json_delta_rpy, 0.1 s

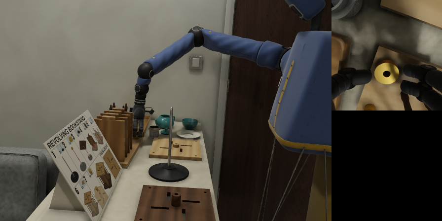R 858 -167 39, 10 6 -99, -34 94 2, 47, tips 0 -35 159, 15 34 160, -15 34 160. Base. Camera 460 1403 581, 14 -96 -24, -99 -16 4

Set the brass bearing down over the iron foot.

{"arm": {"position": {"x": 0.7, "y": -0.1, "z": -5.3}, "grip": 0.30}}
